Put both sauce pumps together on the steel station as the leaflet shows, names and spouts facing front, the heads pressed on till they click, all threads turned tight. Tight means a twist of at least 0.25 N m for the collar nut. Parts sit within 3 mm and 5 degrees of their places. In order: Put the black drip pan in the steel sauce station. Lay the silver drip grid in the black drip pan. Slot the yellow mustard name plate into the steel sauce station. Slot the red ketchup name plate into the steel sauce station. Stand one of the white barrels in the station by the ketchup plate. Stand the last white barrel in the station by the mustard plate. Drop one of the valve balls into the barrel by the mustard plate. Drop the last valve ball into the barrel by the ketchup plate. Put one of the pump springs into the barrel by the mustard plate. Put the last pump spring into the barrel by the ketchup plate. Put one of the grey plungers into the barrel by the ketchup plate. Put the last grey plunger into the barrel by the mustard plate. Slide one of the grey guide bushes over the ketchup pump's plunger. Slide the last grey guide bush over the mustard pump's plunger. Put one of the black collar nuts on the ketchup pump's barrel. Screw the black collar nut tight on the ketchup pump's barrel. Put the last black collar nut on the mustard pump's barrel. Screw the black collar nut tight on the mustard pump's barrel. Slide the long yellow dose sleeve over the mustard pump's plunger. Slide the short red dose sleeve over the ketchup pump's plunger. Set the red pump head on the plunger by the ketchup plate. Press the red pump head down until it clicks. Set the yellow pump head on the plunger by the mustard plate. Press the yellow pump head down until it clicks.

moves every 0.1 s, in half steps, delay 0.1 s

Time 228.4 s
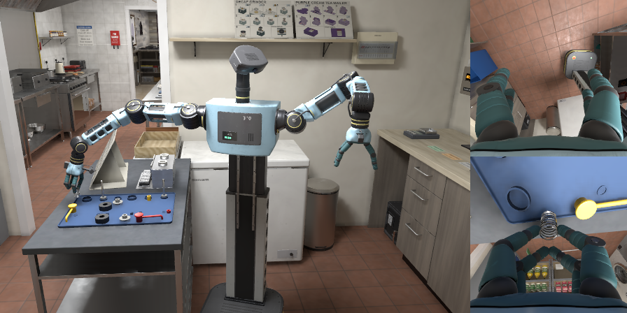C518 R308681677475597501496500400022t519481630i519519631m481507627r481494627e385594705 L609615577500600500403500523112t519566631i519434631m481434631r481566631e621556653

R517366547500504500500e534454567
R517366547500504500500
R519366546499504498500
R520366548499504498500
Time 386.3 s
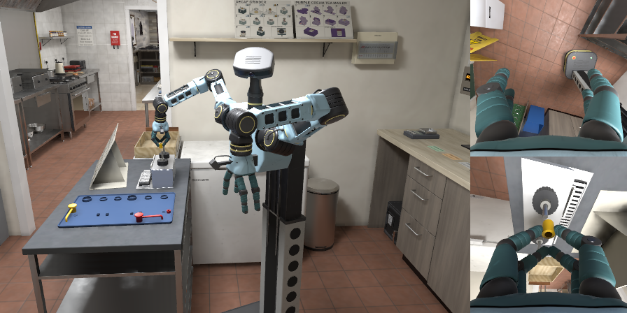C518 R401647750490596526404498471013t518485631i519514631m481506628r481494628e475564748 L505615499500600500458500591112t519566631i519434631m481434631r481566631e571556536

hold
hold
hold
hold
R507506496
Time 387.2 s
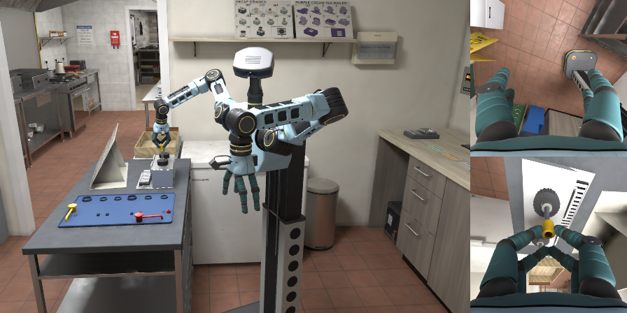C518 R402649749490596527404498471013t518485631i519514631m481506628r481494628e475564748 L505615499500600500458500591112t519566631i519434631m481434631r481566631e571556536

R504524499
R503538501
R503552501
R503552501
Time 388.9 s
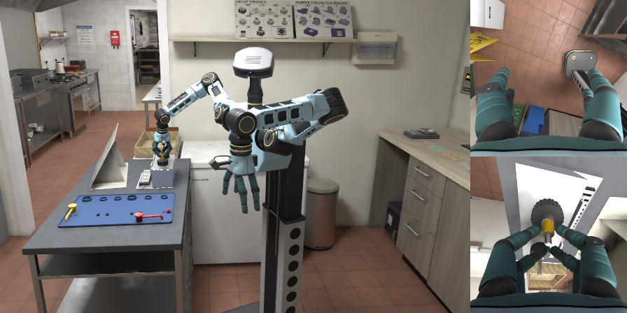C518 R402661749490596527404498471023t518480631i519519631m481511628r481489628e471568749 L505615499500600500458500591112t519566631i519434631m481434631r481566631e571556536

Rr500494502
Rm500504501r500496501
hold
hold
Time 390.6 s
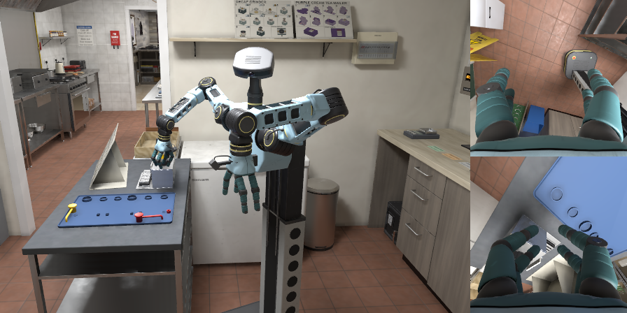C518 R410665708487599510439500421028t518478631i519522631m481522631r481478631e466576750 L505615499500600500458500591112t519566631i519434631m481434631r481566631e571556536

R527562369494442489500
R526562370494444489500
R526562372496444489500
R526562370496444489500
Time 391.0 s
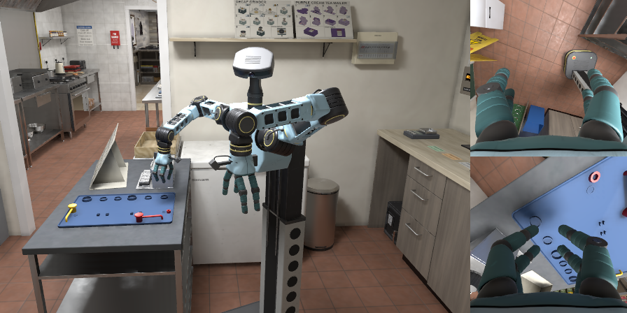C518 R414676686491600503468500405028t518478631i519522631m481522631r481478631e456602749 L505615499500600500458500591112t519566631i519434631m481434631r481566631e571556536

R527560369499444490500
R527554380499448492500
R523544400500456494500
R515528434499470496500
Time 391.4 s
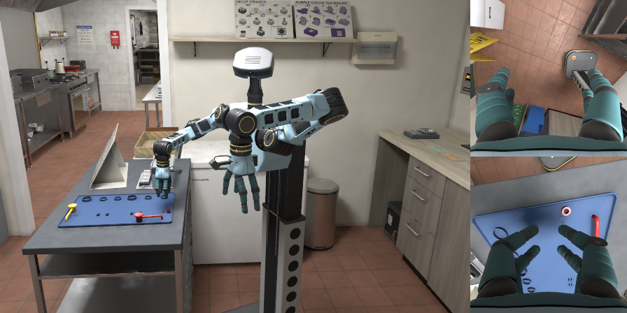C518 R418686666498600501498501400028t518478631i519522631m481522631r481478631e450628735 L505615499500600500458500591112t519566631i519434631m481434631r481566631e571556536

R509514468
hold
hold
hold
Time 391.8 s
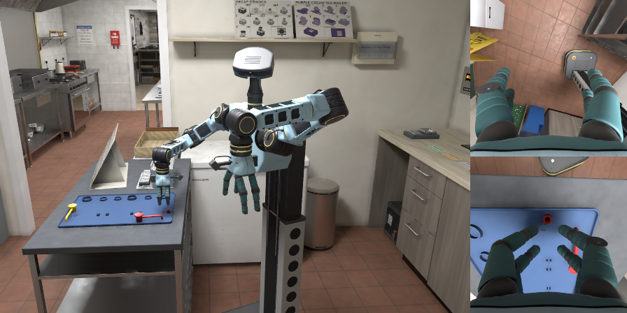C518 R420689657499600500511500401028t518478631i519522631m481522631r481478631e448634728 L505615499500600500458500591112t519566631i519434631m481434631r481566631e571556536

R501500502
hold
hold
R502522506
R501544508499500498500
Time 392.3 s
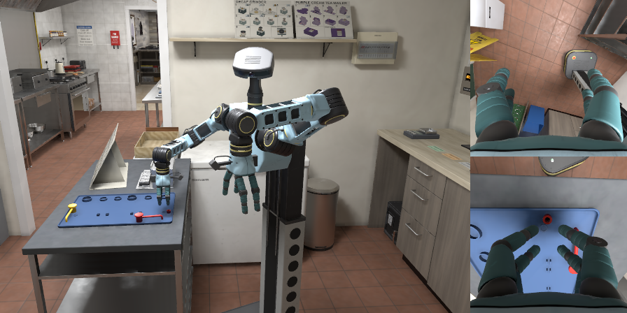C518 R420689657499600500511500401028t518478631i519522631m481522631r481478631e448634728 L505615499500600500458500591112t519566631i519434631m481434631r481566631e571556536

R501558508
R502558506
R503548501
R503536501
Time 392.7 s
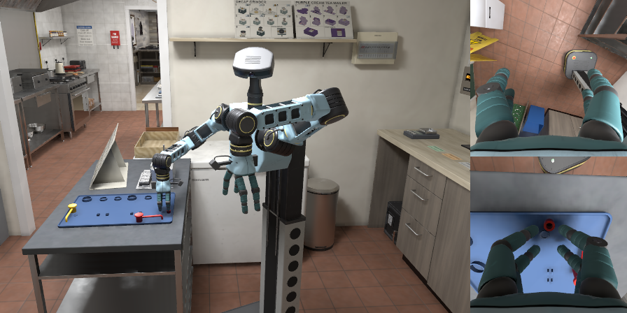C518 R420698658501600500511500401028t518478631i519522631m481522631r481478631e449636728 L505615499500600500458500591112t519566631i519434631m481434631r481566631e571556536

R503520501
hold
hold
R501500502
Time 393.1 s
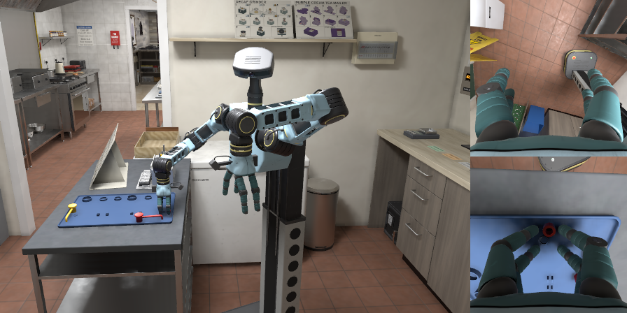C518 R420702658500600500511500401028t518478631i519522631m481522631r481478631e450637727 L505615499500600500458500591112t519566631i519434631m481434631r481566631e571556536

R501500502
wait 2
Rt500510500i500494500m500490500r500505500
hold
Rt500505500m500495500r500505500
Rt500503500i500494500m500496500r500505500
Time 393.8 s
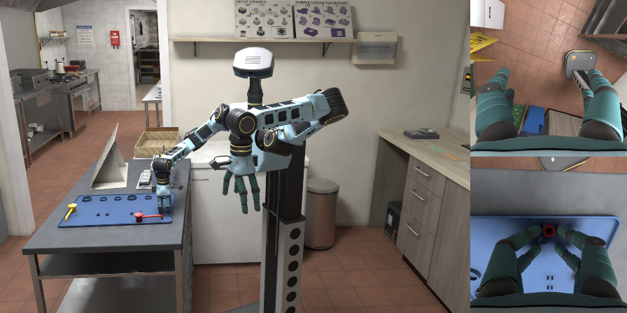C518 R420702658500600500511500401018t518485631i519519631m481516631r481481631e450637727 L505615499500600500458500591112t519566631i519434631m481434631r481566631e571556536

Rt500500499i500499500r500505500
Rt500502499i500498499m500499499r500501499
Rt500506498i500492497m500494498r500506498
Rt500509497i500485494m500488495r500511495
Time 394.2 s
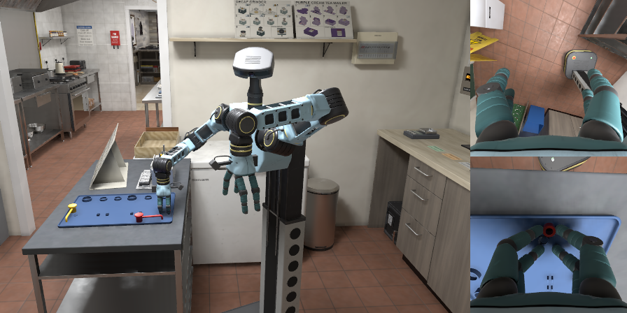C518 R420702658500600500511500401016t518485631i519518632m481513631r481486631e450637727 L505615499500600500458500591112t519566631i519434631m481434631r481566631e571556536

Rt500511496i500482493m500485494r500514494
Ri500482493m500489495
Rt500511496
Rt500508497i500488495m500498499r500503499
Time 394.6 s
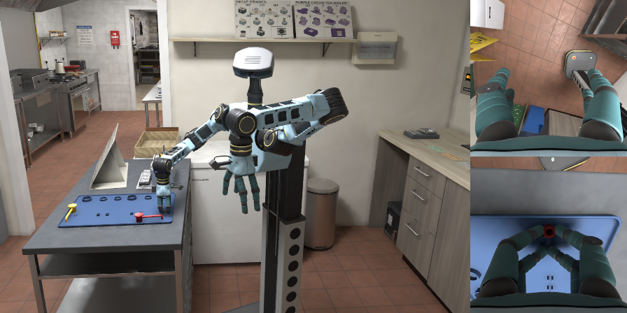C518 R420702658500600500511500401013t518487631i519516631m481505628r481492628e450637727 L505615499500600500458500591112t519566631i519434631m481434631r481566631e571556536

Rt500505499i500492498m500502501r500499501
hold
Ri500491497
hold
R501494504
R499466511
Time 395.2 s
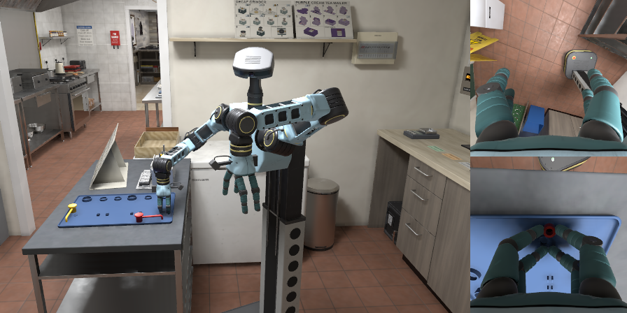C518 R420702658500600500511500401014t518486631i519516631m481507629r481491629e450637727 L505615499500600500458500591112t519566631i519434631m481434631r481566631e571556536

R495432525
R488412554
R482410588t500507497i500490496m500498499r500502499
R477418612t500508496i500488495m500496498r500504498
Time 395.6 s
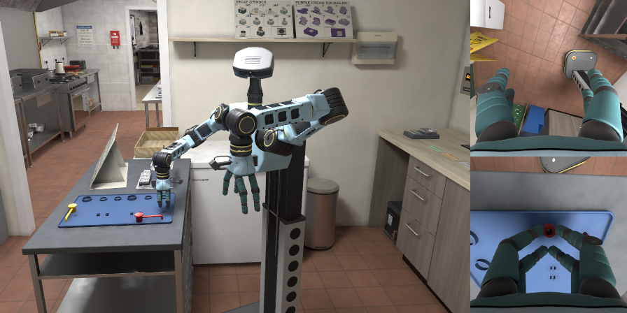C518 R419694661500600500511500401014t518486631i519516631m481507629r481491629e450633731 L505615499500600500458500591112t519566631i519434631m481434631r481566631e571556536

R474424628t500509497i500486495m500495498r500505498
R473428631t500509496i500484494m500494497r500506497
R471428633t500510496i500483493m500493497r500507497
R471428631i500482492m500492496r500508496
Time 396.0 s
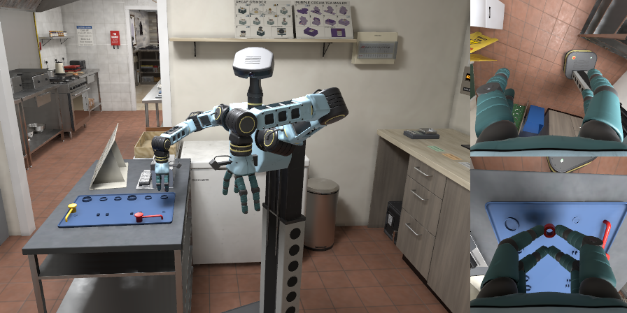C518 R415681680500600500511500401013t518487631i519516631m481505628r481492628e454613745 L505615499500600500458500591112t519566631i519434631m481434631r481566631e571556536

R471428631i500482493
R471428631t500510496
R471428633t500509497i500485494m500495498r500505498
R471428633t500505498i500490496m500499500r500501500
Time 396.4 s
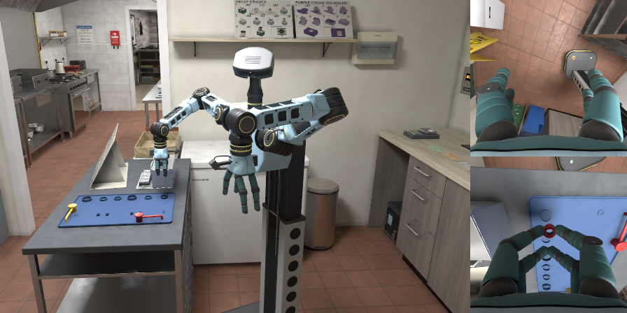C518 R410670701500600500512500401012t518487631i519516631m481505628r481493628e460584750 L505615499500600500458500591112t519566631i519434631m481434631r481566631e571556536

R472428635t500504499i500491498m500501501r500499501
R472430635t500506498i500490497m500499500r500501500
R471432633502500499500t500507497i500488495m500497498r500503498
R472440635t500509497i500486495m500495498r500505498
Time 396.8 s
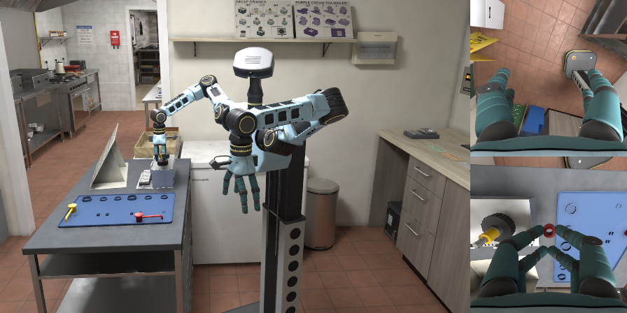C518 R405659723500600499511499401013t518486631i519516632m481506629r481492629e469571750 L505615499500600500458500591112t519566631i519434631m481434631r481566631e571556536

R472448637t500510496i500485494m500494497r500506497
R472462641i500483493m500493496r500507496
R471474646t500511496i500482493m500492496r500508496
R470484648
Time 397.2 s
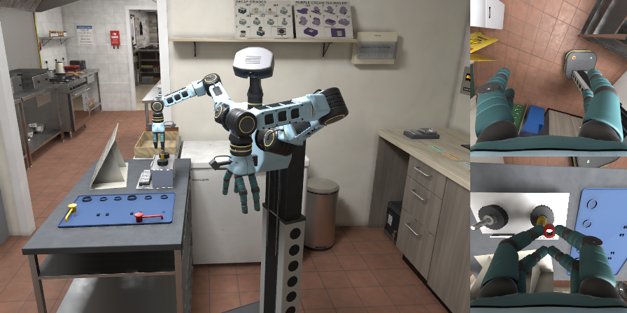C518 R400649745500600499511499401013t518487631i519516631m481505628r481493628e472570750 L505615499500600500458500591112t519566631i519434631m481434631r481566631e571556536

R470490644
R476506621
R484522593
R490524556
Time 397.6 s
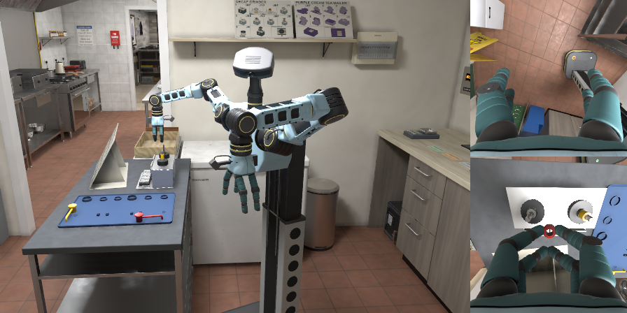C518 R395647768500600499511498401012t518487631i519516631m481505628r481493628e468577752 L505615499500600500458500591112t519566631i519434631m481434631r481566631e571556536

hold
hold
Rt500507497i500487495m500498499r500503499
Rt500504499i500492497m500502501r500499501
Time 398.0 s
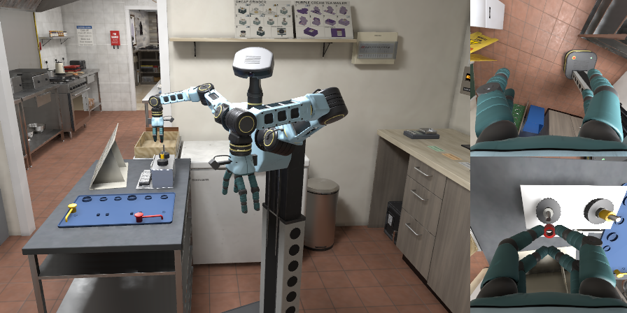C518 R393650775501600499511499401012t518487631i519516631m481505628r481493628e465582752 L504615499500600500458500591112t519566631i519434631m481434631r481566631e571556536

hold
hold
R509506501t500506498
R516510503
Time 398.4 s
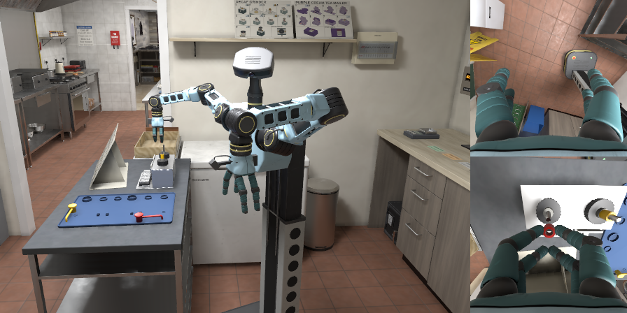C518 R393650775501600500511500401014t518486631i519516631m481507629r481491629e465582752 L505615499500600500458500591112t519566631i519434631m481434631r481566631e571556536

R520514504498500501500
R518512505
R514514504
R509516501
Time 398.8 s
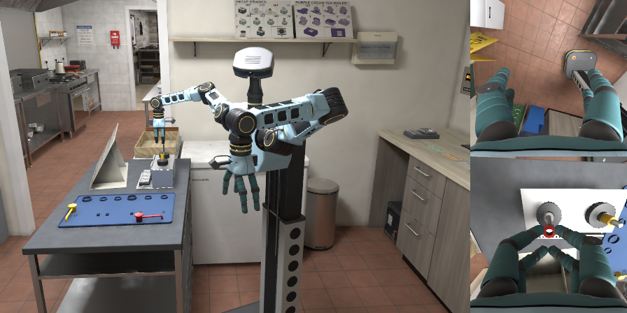C518 R396652775500600499511499401013t518486631i519516631m481507629r481491629e466581752 L505615499500600500458500591112t519566631i519434631m481434631r481566631e571556536

R504520501
R502528499
R502540499
R502548499
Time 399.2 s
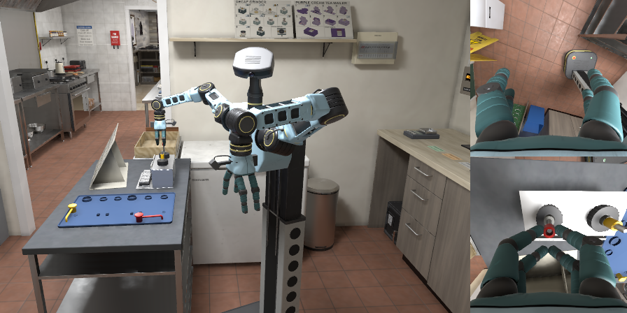C518 R396656776500600499511499401013t518486631i519516631m481507629r481491629e466582752 L505615499500600500458500591112t519566631i519434631m481434631r481566631e571556536

R502546499
R502536499
R503520501
R504508501
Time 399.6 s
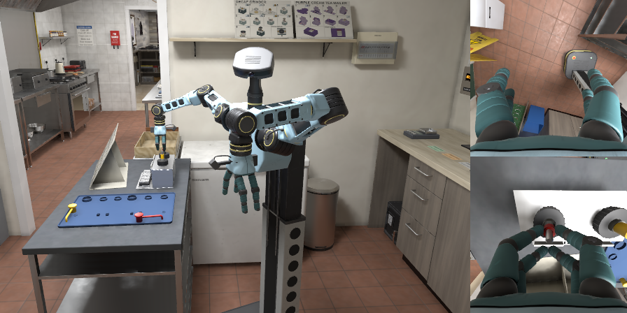C518 R396663775501600499511499401013t518486631i519516631m481507629r481491629e465585752 L504615499500600500458500591112t519566631i519434631m481434631r481566631e571556536

hold
hold
hold
hold
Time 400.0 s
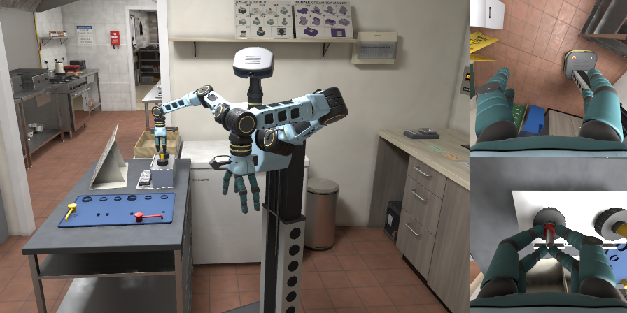C518 R396665776500600499511499401013t518486631i519516631m481507629r481491629e465585752 L505615499500600500458500591112t519566631i519434631m481434631r481566631e571556536

hold
Rt500503499i500496499
Rt499500500i500499500
Rt500498500i500502500m500502500r500498500
Rt500496500i500504500m500505500r500495500
Rt501492500i500508500m500511501r500490501
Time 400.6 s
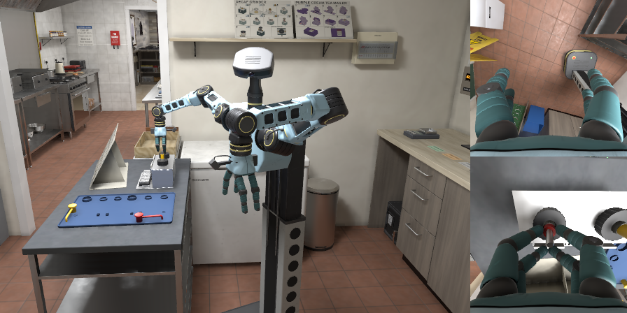C518 R396664776500600499511499401017t518485632i519518632m481507629r481491629e465585752 L505615499500600500458500591112t519566631i519434631m481434631r481566631e571556536

Ri500506499m500512501r500490501
Ri500502500m500510502r500492502
Rm500506501r500495501
Ri500499500m500504501r500497501
